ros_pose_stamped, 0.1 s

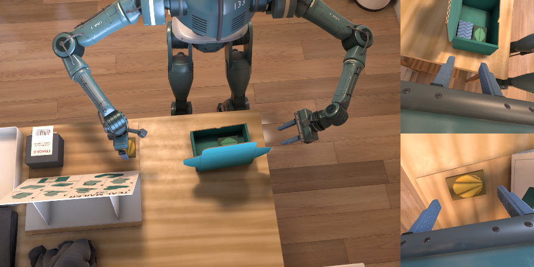R 411 -362 829, 0 1 -100, 100 0 0, 105. L 458 215 918, 4 -71 -70, -100 -5 0, 45. Base. Camera 965 -155 2323, -36 5 -93, 8 100 2
right_pose: {position: {x: 0.4107, y: -0.3621, z: 0.8291}, orientation: {x: -0.707, y: -0.707, z: -0.003, w: 0.004}}
right_gripper: {position: 0.1046}
left_pose: {position: {x: 0.4576, y: 0.2152, z: 0.9180}, orientation: {x: 0.671, y: -0.634, z: 0.278, w: 0.266}}
left_gripper: {position: 0.0452}
base: {forward: 0.0000, left: 0.0000, turn_left: 0.000}

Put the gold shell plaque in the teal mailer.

right_pose: {position: {x: 0.4116, y: -0.3592, z: 0.7891}, orientation: {x: -0.710, y: -0.704, z: -0.003, w: 0.004}}
right_gripper: {position: 0.0999}
left_pose: {position: {x: 0.4576, y: 0.2148, z: 0.9179}, orientation: {x: 0.671, y: -0.634, z: 0.278, w: 0.267}}
base: {forward: -0.0001, left: -0.0001, turn_left: 0.000}
